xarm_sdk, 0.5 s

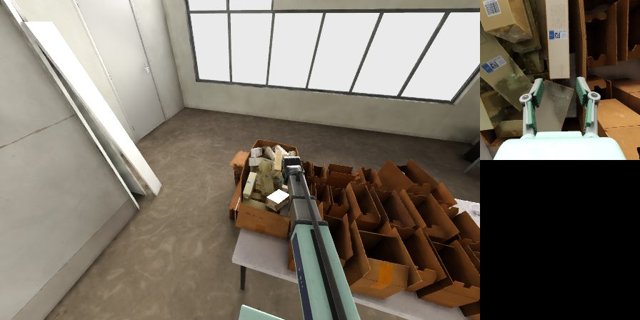R 738 120 244, 32 -4 -95, -13 -99 0, 58. Base. Camera 37 193 974, 74 21 -64, 27 -96 0
arm.set_servo_cartesian([738.4, 120.3, 243.6, -179.9, -18.8, -7.5])
arm.set_gripper_position(518)
base.move(0.0, 0.0, 0.0)

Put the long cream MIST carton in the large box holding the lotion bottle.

arm.set_servo_cartesian([744.6, 119.3, 225.4, -180.0, -18.7, -7.4])
arm.set_gripper_position(491)
base.move(0.0, -0.2, 0.0)
